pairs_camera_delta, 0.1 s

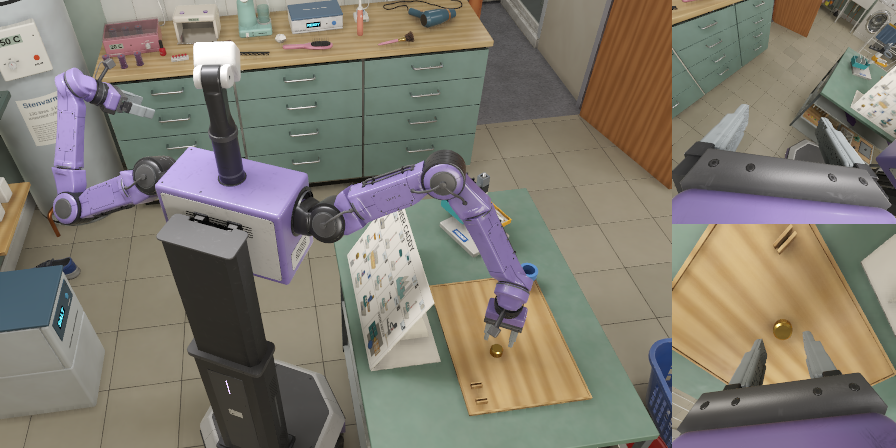R 430 298 1588, 3 71 71, -92 -25 29, 52. L -572 -348 1793, 70 15 70, 55 50 -67, 94. Base. Camera 1419, -3 -71 -70

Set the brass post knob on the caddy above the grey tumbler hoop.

R: position x=+1 y=+7 z=+7 | L: position x=+0 y=+0 z=+0 | base forward=+0 left=+0 turn_left=+0.0
